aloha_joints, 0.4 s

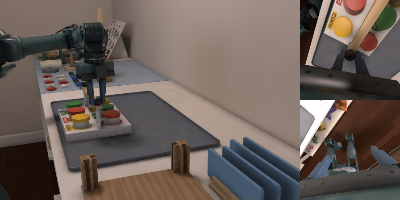R joints 121 50 -74 125 132 -109 85, 269 -175 296, -1 0 -100, 0 -100 0, 110. L joints 93 61 -82 116 96 -99 -164, 402 257 132, 0 1 -100, 63 77 0, 28. Torso joints 254. Base. Camera 860 -734 448, -26 92 -29, 96 27 -2
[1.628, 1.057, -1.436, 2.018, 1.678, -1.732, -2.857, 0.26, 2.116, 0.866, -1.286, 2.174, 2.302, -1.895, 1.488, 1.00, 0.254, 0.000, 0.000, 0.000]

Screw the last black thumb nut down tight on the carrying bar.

[1.626, 1.058, -1.435, 2.019, 1.676, -1.731, -2.878, 0.39, 2.116, 0.866, -1.286, 2.174, 2.302, -1.895, 1.488, 1.00, 0.254, 0.000, 0.000, 0.000]
